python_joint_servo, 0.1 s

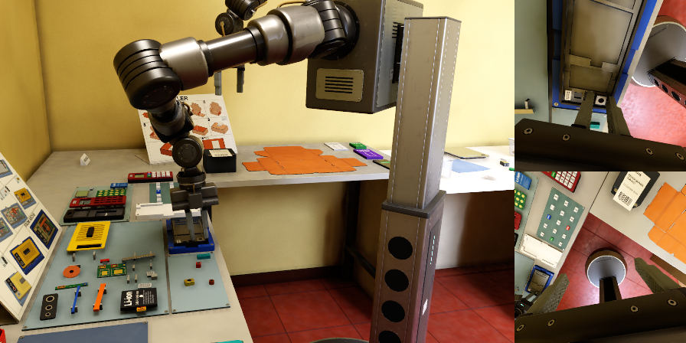R joints 128 -3 -133 95 -42 35 -173, 526 -43 335, 0 0 -100, 0 -100 0, 110. L joints 66 62 -107 118 -65 -21 -81, 299 391 28, -13 0 -99, -69 -72 9, 22. Torso joints 833. Base. Camera -372 1175 476, 52 -81 -27, -84 -54 2
right.servo_j([2.237, -0.049, -2.325, 1.651, -0.738, 0.608, -3.012])
right.gripper.move(0.110)
left.servo_j([1.151, 1.081, -1.874, 2.066, -1.127, -0.374, -1.422])
left.gripper.move(0.022)
torso.move(0.833)
base.move(0.000, 0.000, 0.000)

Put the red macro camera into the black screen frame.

right.servo_j([2.238, -0.048, -2.325, 1.652, -0.738, 0.607, -3.011])
left.servo_j([1.149, 1.107, -1.871, 2.107, -1.111, -0.418, -1.420])
left.gripper.move(0.030)
